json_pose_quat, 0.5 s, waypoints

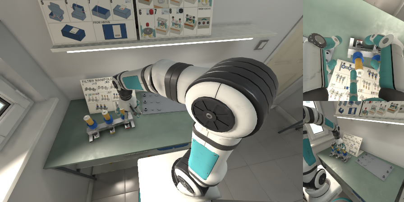R 423 235 257, 1 1 -100, 54 84 1, 89, tips 0 -53 146, 50 -16 147, 31 42 147, -31 43 146, -50 -16 147. Base. Camera 18 174 817, 65 -12 -75, -18 -98 0
{"arm": {"position": [0.423, 0.235, 0.257], "rotation": [0.003, 0.284, 0.959, 0.005], "gripper": 0.089, "thumb": [0.000, -0.053, 0.146], "index": [0.050, -0.016, 0.147], "middle": [0.031, 0.042, 0.147], "ring": [-0.031, 0.043, 0.146], "little": [-0.050, -0.016, 0.147]}, "base": [0.000, 0.000, 0.000]}

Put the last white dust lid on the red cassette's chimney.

{"arm": {"position": [0.347, 0.186, 0.255], "rotation": [0.002, 0.130, 0.992, 0.002], "gripper": 0.090, "thumb": [0.000, -0.052, 0.147], "index": [0.049, -0.016, 0.147], "ring": [-0.031, 0.042, 0.146], "little": [-0.050, -0.017, 0.147]}}
